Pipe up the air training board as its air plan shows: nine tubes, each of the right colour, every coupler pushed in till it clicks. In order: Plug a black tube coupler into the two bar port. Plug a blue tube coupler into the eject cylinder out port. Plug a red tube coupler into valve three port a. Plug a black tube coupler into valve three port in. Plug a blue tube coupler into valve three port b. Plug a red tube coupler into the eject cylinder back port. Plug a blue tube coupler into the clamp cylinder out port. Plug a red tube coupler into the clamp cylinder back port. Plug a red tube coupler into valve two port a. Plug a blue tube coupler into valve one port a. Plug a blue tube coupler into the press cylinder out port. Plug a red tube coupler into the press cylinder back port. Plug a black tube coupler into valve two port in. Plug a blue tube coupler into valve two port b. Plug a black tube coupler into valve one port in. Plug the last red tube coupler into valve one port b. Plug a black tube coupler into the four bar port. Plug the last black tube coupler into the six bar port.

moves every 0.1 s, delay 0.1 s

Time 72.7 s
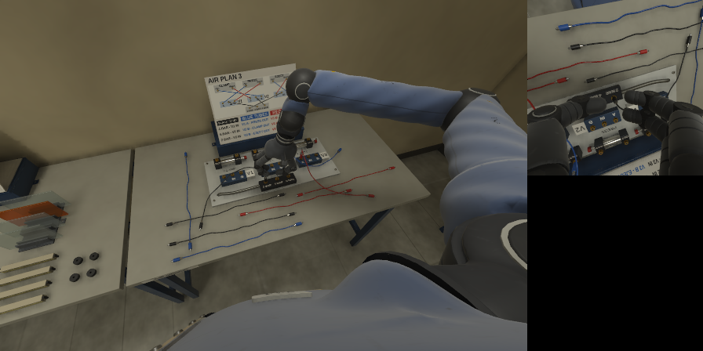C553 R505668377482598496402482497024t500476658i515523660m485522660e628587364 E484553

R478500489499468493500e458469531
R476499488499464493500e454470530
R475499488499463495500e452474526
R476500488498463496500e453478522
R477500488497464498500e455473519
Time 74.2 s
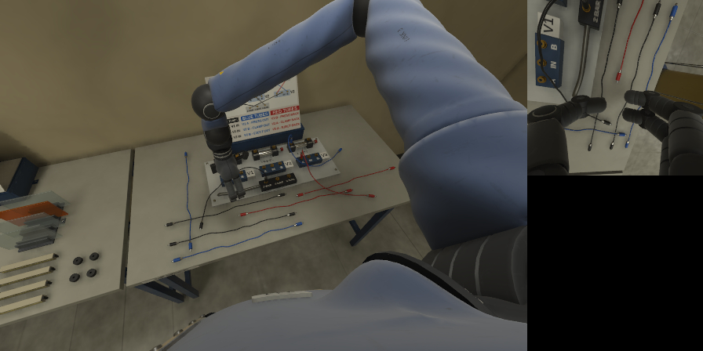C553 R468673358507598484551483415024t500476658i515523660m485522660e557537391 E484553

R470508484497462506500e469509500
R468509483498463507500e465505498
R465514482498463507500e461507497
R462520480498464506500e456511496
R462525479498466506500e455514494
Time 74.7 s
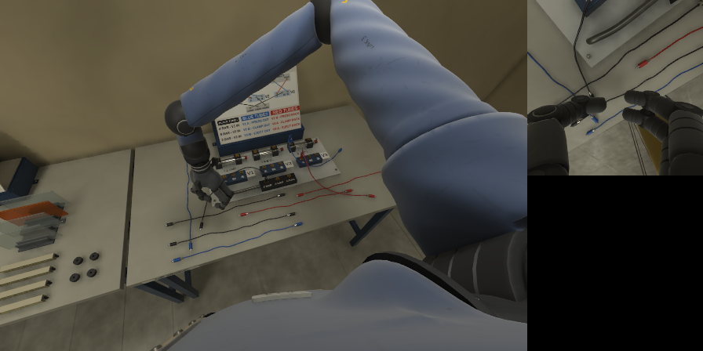C553 R451679349507598484595488471024t500476658i515523660m485522660e538540390 E484553

R465530481498474505500
R471534484499483503500
R480532488500491502500
R488528493
R495523496
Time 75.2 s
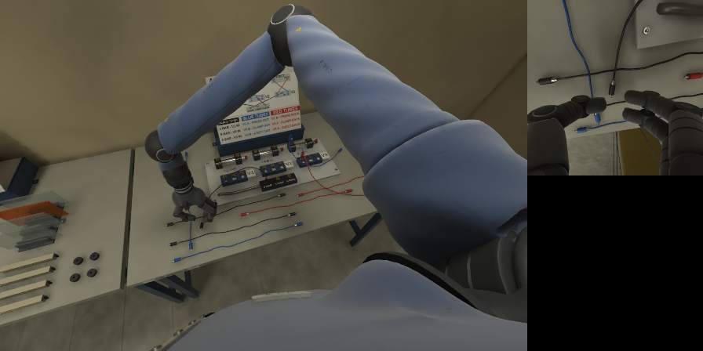C553 R436697341508598484599493508024t500476658i515523660m485522660e516551386 E484553

R498517497
R499508499
R499501499
hold
hold
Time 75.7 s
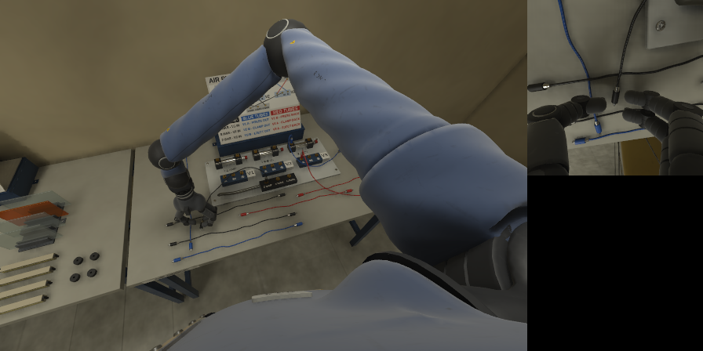C553 R435703340507598484600494507024t500476658i515523660m485522660e514558386 E484553

R500500499
R500502500500501500500
R500503500500502500500
R501503500500504501500
R501504501501505501500
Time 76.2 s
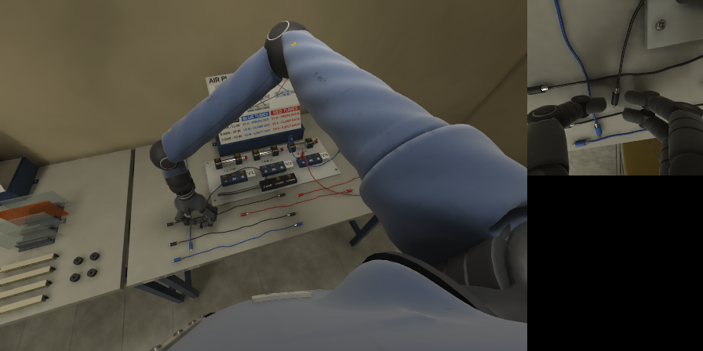C553 R435704341507598484600494505024t500476658i515523660m485522660e514559386 E484553

R501504501501504500500
R501504501500504500500
R500504501500503501500
R500504500
R500504499
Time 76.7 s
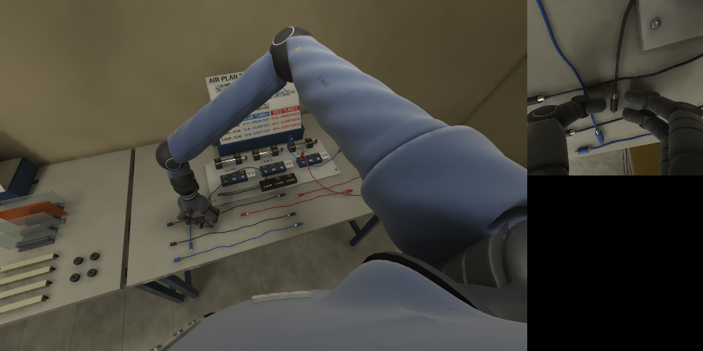C553 R436707342504599484600495498024t500476658i515523660m485522660e517562386 E484553

R500504499
R499504498
R499504498
R500505499
R500498499
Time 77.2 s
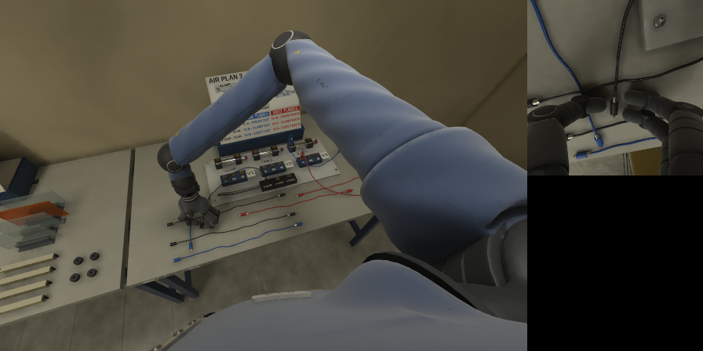C553 R436709342504599484600495498024t500476658i515522659m485522660e517564386 E484553

Rt500500501i500501502
hold
hold
R499499499
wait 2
R499499500
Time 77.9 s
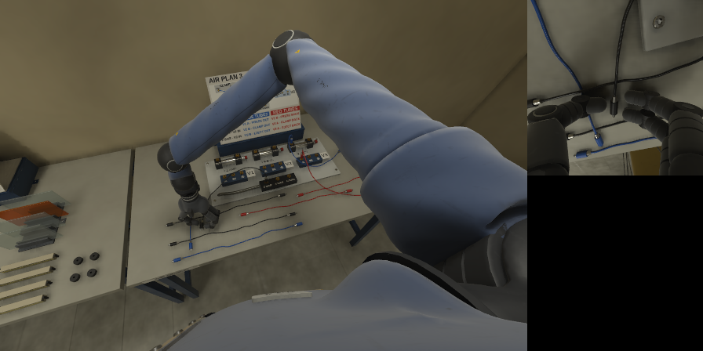C553 R436709342504599484600495498024t500476659i515523660m485522660e517563386 E484553

Ri500500501
hold
R500499499
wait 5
R500500498
hold
hold
Ri500501500
Rt500504500i500496500m500496500
Rt500505500i500495500m500495500
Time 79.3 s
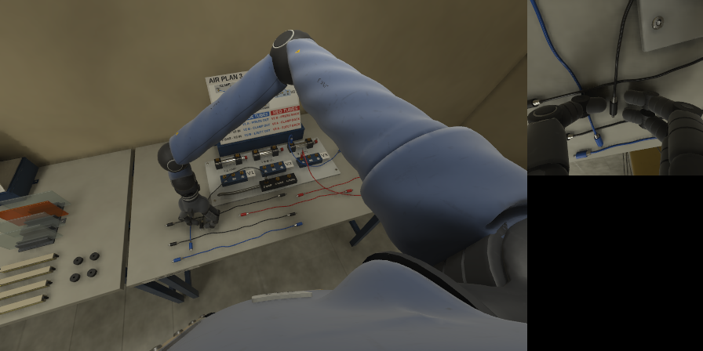C553 R436709342504599484600495498024t500476659i515522660m485522660e518563386 E484553

Rt500505500
Rt500504500i500495500m500495500
Rt500503500i500495500m500495500
Rt500503500m500495500
R499499499t500504499i500496500m500495500
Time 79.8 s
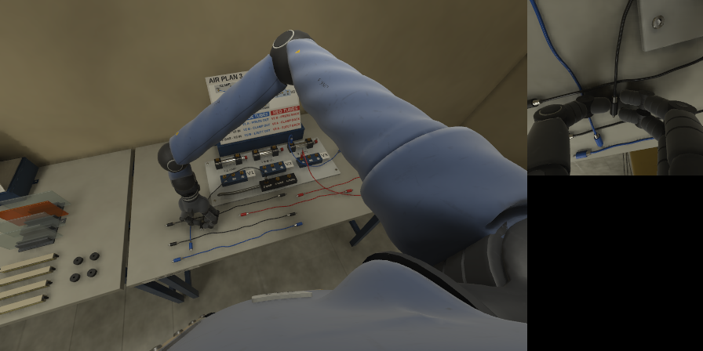C553 R436709342504599484600496498011t500482659i515515660m485516660e518563386 E484553

Rt500504500i500496501m500495501
Rt500499500i500496501m500501500
R499501499t500502498i500498499m500497498
Rt500504498i500497499m500496498
Ri500498499
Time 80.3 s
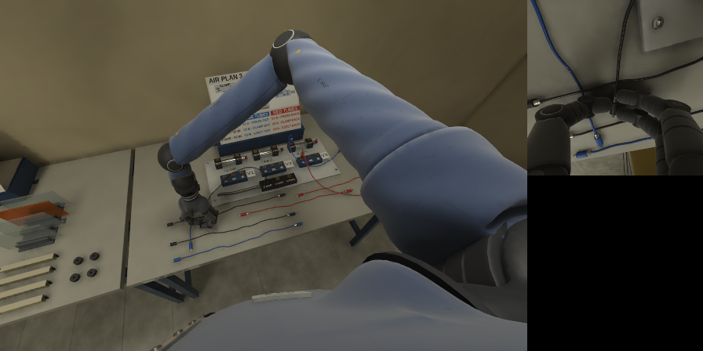C553 R436709342504599484600496498005t500484659i515511660m485513660e518563386 E484553

Rt500504498
Rt500504498
Rt500505498i500497499m500495498
R500501499
hold
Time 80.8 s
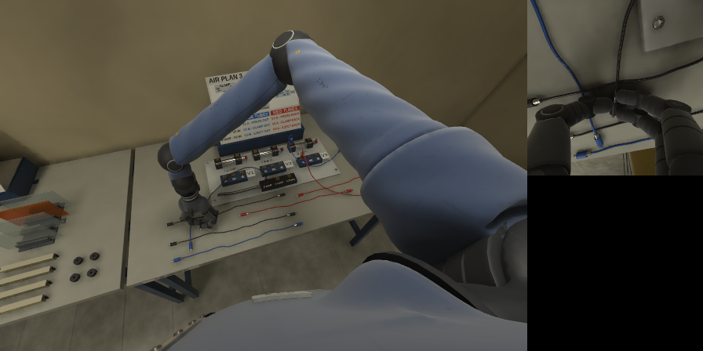C553 R436709342504599484600496498004t500485659i515511660m485512660e517563386 E484553

Rt500506497i500496498m500494497
hold
Rt500507496i500495498m500493497
hold
hold
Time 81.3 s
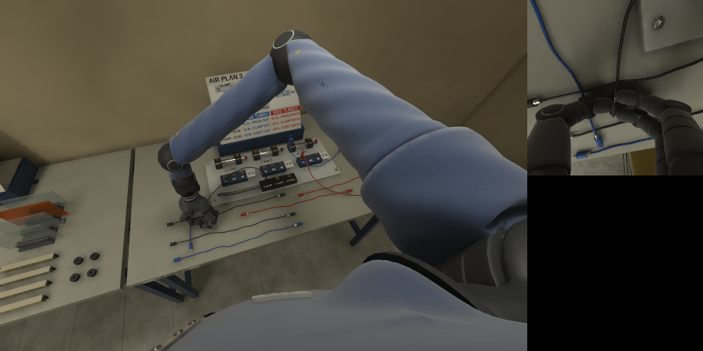C553 R436709342504599484600496498004t500485658i515511659m485512660e518563386 E484553

Rt500508495i500494497m500492496
R500493499
R501483500t500509495i500493497
R504472502500502500500
R510461506501505500500t500510494i500493496m500491495
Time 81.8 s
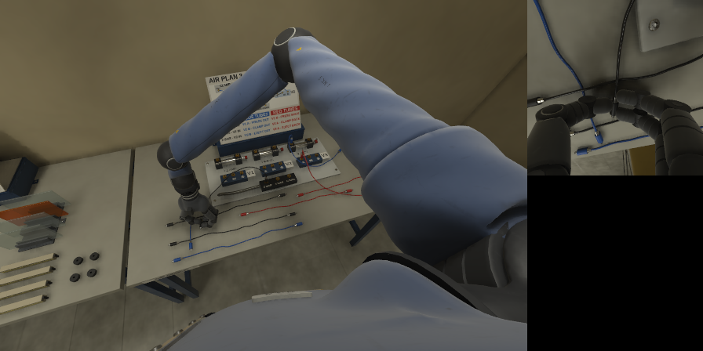C553 R436706342504599484600496498004t500485658i515510659m485512660e519561387 E484553

R519455512502512501500
R527454518504522502500t500511494i500492496m500490495
R533461520504531503500
R533469521504535505500t500512492i500491495m500489494
R531477520503537506500e565493501
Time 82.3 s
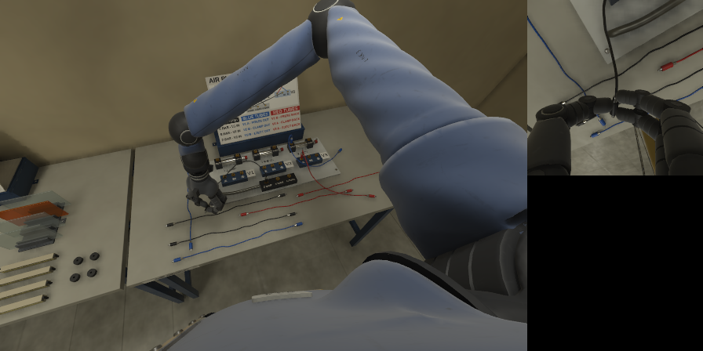C553 R448684350496599490594500466003t500485659i515510659m485512660e542548391 E484553

R528482518502537506500t500513492i500490495m500488494
R527486517501537507500
R525489515499536508500
R525491515498536509500t500514491m500487493e561510490
R525492515498536510500e560510487
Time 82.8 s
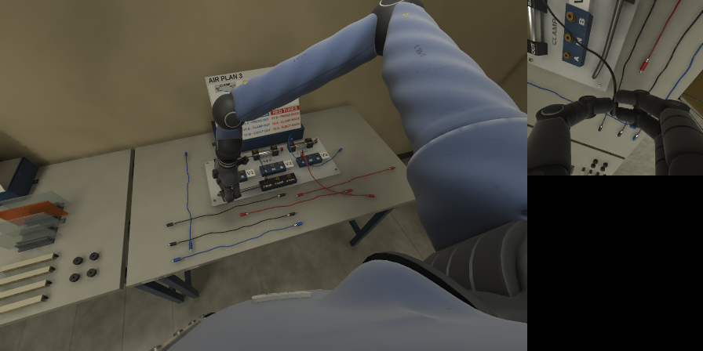C553 R463674361480598501549511413003t500485659i515509659m485512661e576548390 E484553

R523493514497536512500e562512484
R523495514495536513500
R523495514494535513500
R523496513493534514500
R522496513492533515500e560517470
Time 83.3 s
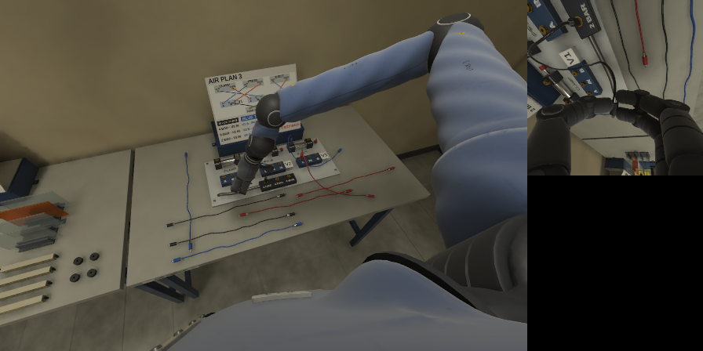C553 R475672370464592513480506402003t500485659i515509659m485512661e607555381 E484553

R522496513491532516500
R521497513490532517500
R521498513489531517500
R521498513488531518500e550516461
R521498512488530520500e547513459
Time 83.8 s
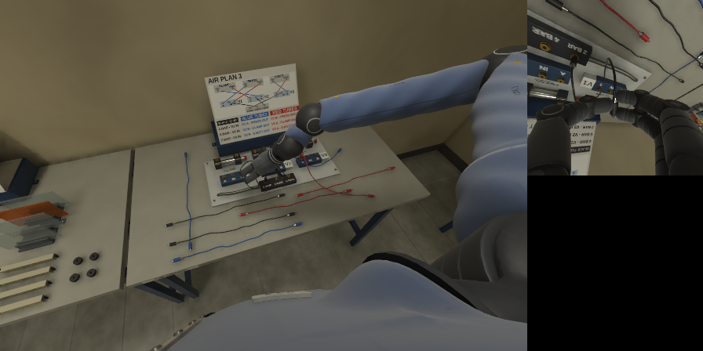C553 R487670379450583524429476434003t500485659i515509659m485512661e635564364 E484553

R521498512487529521500
R522499513486527521500
R521499513485526522500
R521499513484525523500
R522499514483525523500
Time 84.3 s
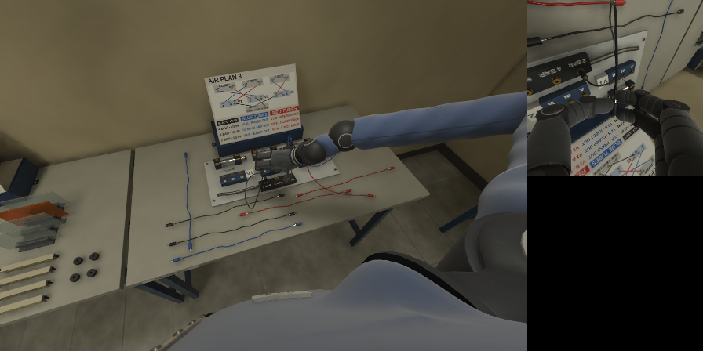C553 R498669387437570535423436490003t500485659i515509660m485512661e656570344 E484553

R522500514483524524500
R522500514482522525500e520502473
R523501514482521525500e516500478
R523501515481520525500
R523501515480518526500
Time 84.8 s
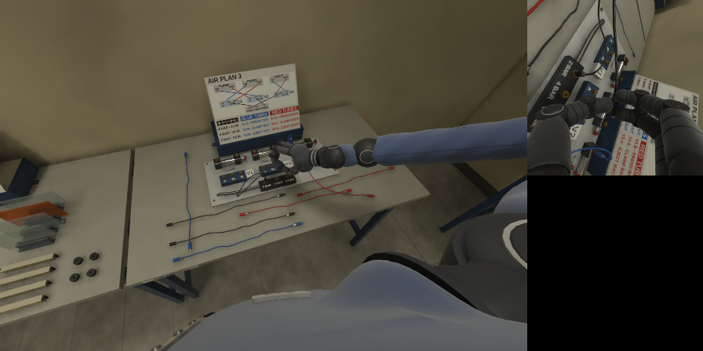C553 R511669396428553544465417544003t500485659i515509660m485512661e667572330 E484553

R525502516479517527500
R527502517480516527500
R528502519479515527500
R530504520478514528500
R534506523479512528500e501507496
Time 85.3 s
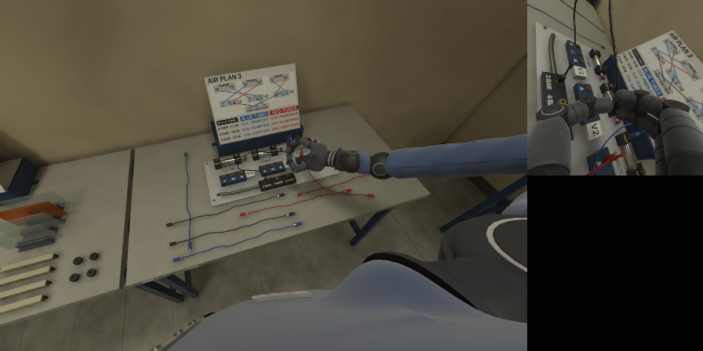C553 R525670406421535550522440577003t500485659i515509660m485512661e671574321 E484553

R538507526479510527500e499509498
R539510527482508524500e497511501
R538515526486506518500
R531519522491504512500
R521522515496502506500
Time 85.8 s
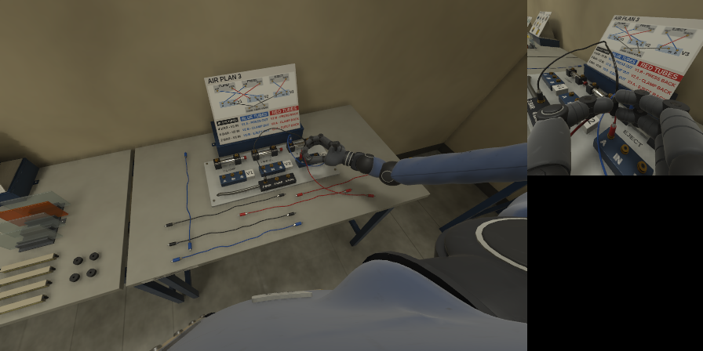C553 R546675421418518554553489584003t500485659i515509660m485512661e671578320 E484553

R512522508
R505518503
R500513500
hold
hold
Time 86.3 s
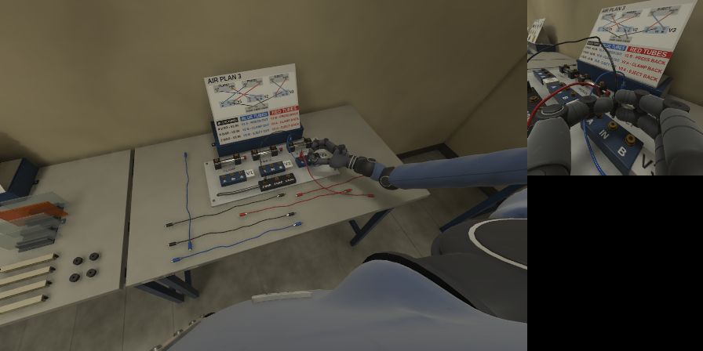C553 R553686426418515555555495584003t500485659i515509660m485512661e667586323 E484553

hold
hold
hold
hold
hold
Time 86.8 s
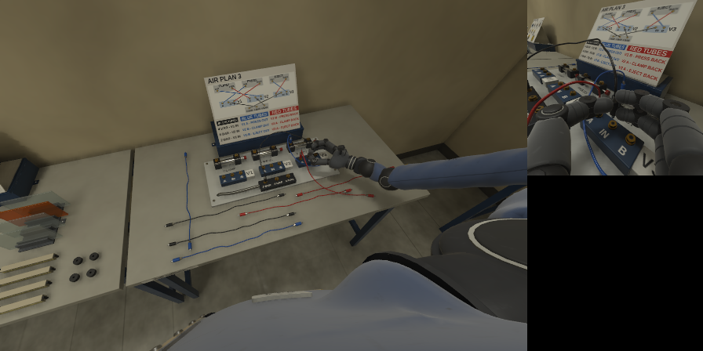C553 R553687426418515555555495583003t500485659i515509660m485512661e667586323 E484553

R499497499
hold
hold
hold
R500500499
R499502499
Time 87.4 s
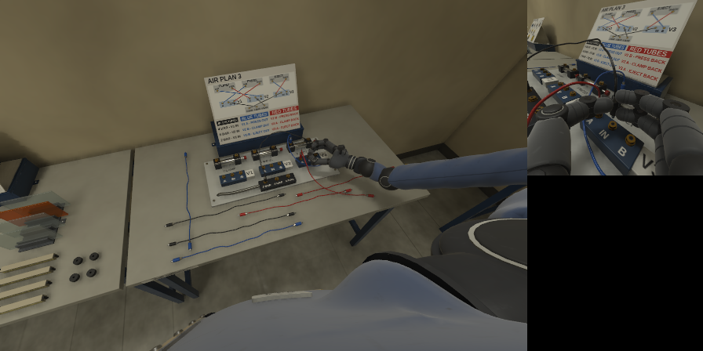C553 R552686426418515555555495583003t500485659i515509660m485512661e667586323 E484553

R498503500
R498503500500500501500
R499503500
R498503500
R498503500
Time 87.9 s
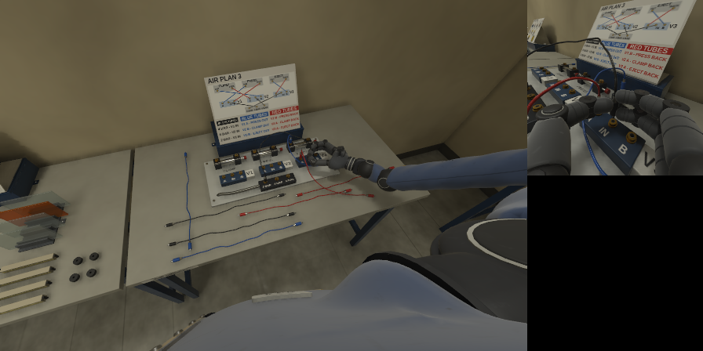C553 R552689426418515555555495583003t500485659i515509660m485512661e666588324 E484553

R499503500
R499503500
R499503499
R500503499
R500503499
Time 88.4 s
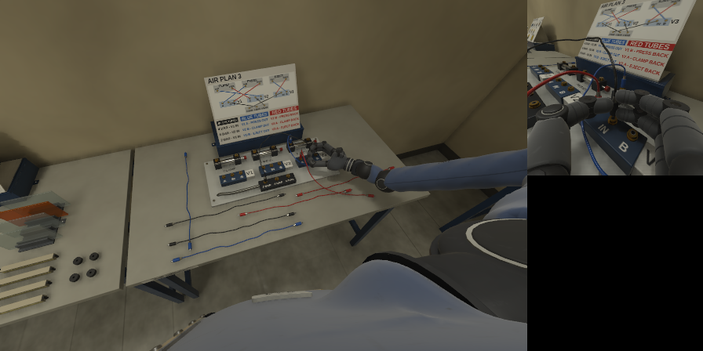C553 R552691427418515555555495583003t500485659i515509660m485512661e665590324 E484553

R499503499
R500505498e495505505
R500505498
R500507498
R500507498
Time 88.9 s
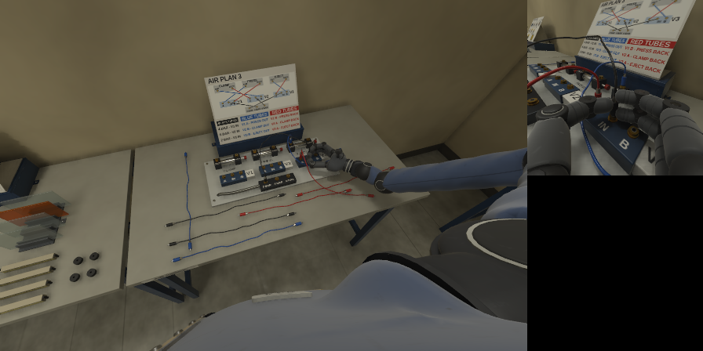C553 R552693427418514555555495583003t500485659i515509660m485512661e664591326 E484553

R500507498
R501507498
R500499499500500500500
hold
hold
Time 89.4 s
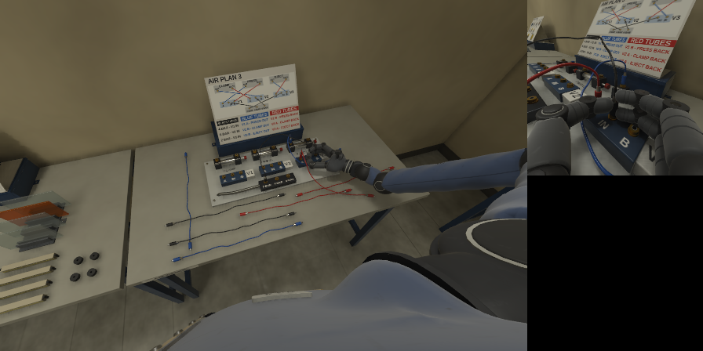C553 R552694428418514555555495583003t500485659i515509660m485512661e664592327 E484553

R500499498
hold
hold
R500499498i500490494
Rt500509494i500495496m500493495
Rt500499498i500505499m500503498
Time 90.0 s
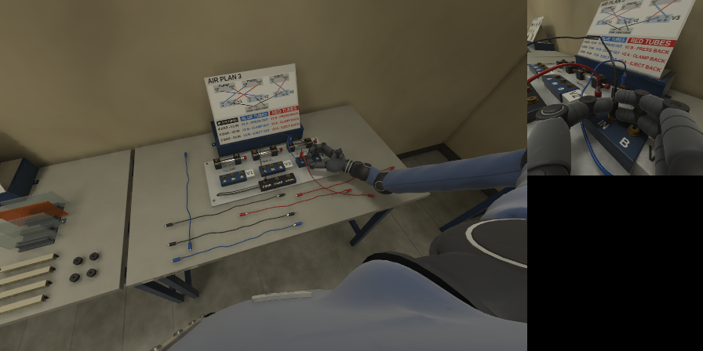C553 R552694427418514555555495583003t500485659i515509660m485512661e664592326 E484553

Rt500492500i500512500m500510499
Rt500490501i500513501m500511500
Rt500491501
Rt500496500i500504501
Rt500499499i500501500m500501500
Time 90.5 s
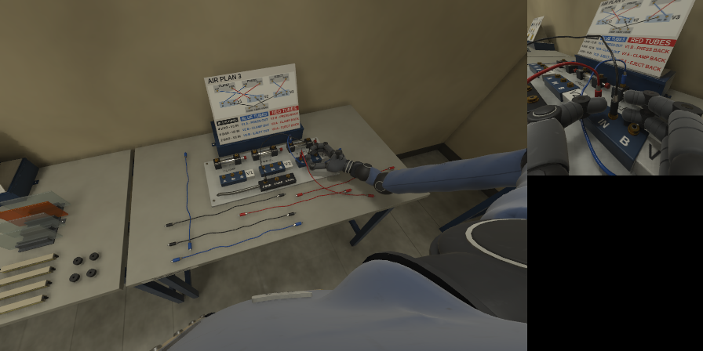C553 R552694427418514555555495583024t500476659i515522660m485523660e663592326 E484553

hold
Rt500501500
R501498498
R509496492
R519494485
R529490478m500499500
R536486474500500500500
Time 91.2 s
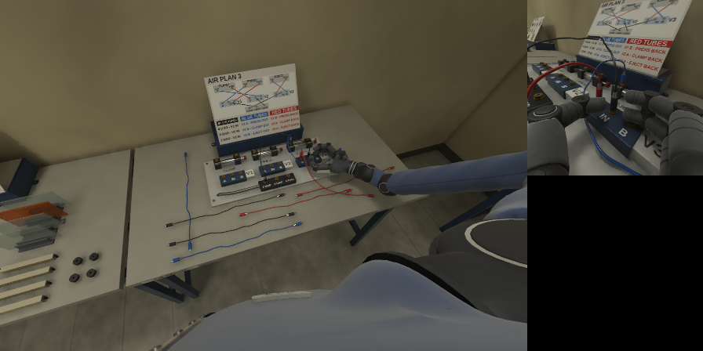C553 R556693424418514555555495583024t500476658i515523660m485523660e666589323 E484553

R543482469
R544476469500500499500
R533460481502499494500
R519448496504498487500
R512456511506497477500
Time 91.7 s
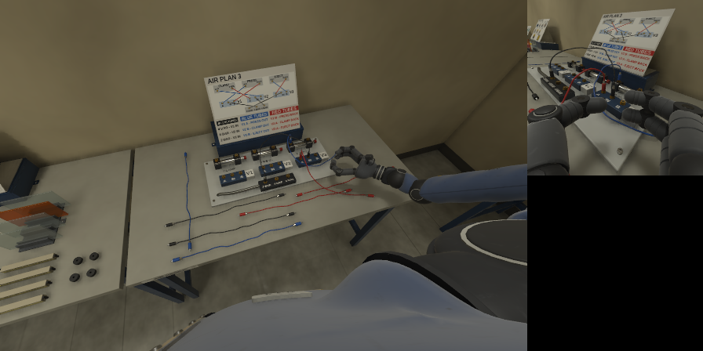C553 R577681410419517556555492583024t500476658i515523660m485522660e678572307 E484553

R511473521507496469500
R511484525506493466500
R512491524505491465500
R511495523504489464500
R511498523503487463500
